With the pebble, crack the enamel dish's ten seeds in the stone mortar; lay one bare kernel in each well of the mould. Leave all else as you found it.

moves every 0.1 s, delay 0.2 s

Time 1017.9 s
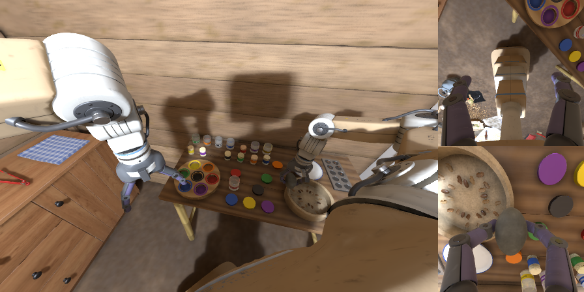C542 R584644346500600500402500520035t500474645i500525645e617549312 L461589300500600500585500553126t500575646i500426647e430508256 E468542

hold
R489499506500497500500
R478502516500494500500
R466506525500490500500e470532522
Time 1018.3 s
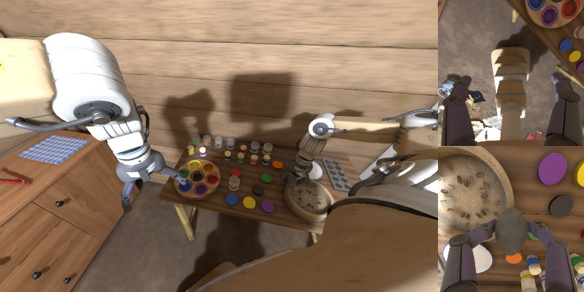C542 R584644346500600500402500520035t500474645i500525645e617549312 L461589300500600500585500553126t500575646i500426647e430508256 E468542

R458510530501485500500e459524530
R453513535501481500500e451516533
R454517534501480500500e445508534
R458517532501481499500e444506527
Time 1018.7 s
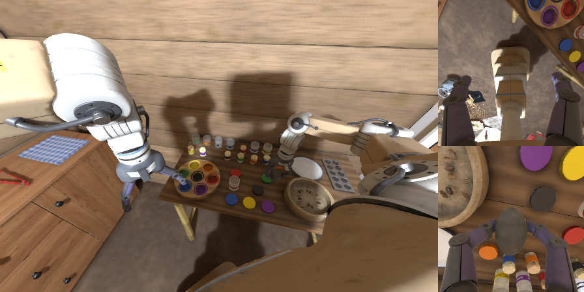C542 R568648358499600499400499501035t500474645i500525645e605561320 L461589300500600500585500553126t500575646i500426647e430508256 E468542

R463518529502484499500e443509520
R470520522502489500500
R479519515501494500500
R490517507501497500500
